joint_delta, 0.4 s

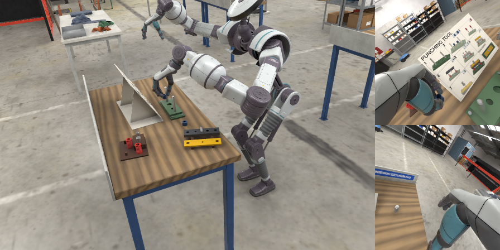R joints 105 77 -38 120 -114 114 -113, 589 -493 336, 0 1 -100, 75 -66 0, 119, tips 21 -14 152, 30 130 154, 6 130 155. L joints 103 49 -55 116 63 -86 39, 729 158 197, 1 0 -100, -95 31 -1, 12, tips 22 -42 153, 35 -75 155, 9 -74 154. Torso joints 396. Base. Camera 1108 1621 894, -27 -81 -52, -93 36 -8

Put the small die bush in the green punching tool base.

R668514300492507509592500t500500500i500500500m500500500 L510489495560490446590489t502486496i498508498m500506497 T501 B500500500
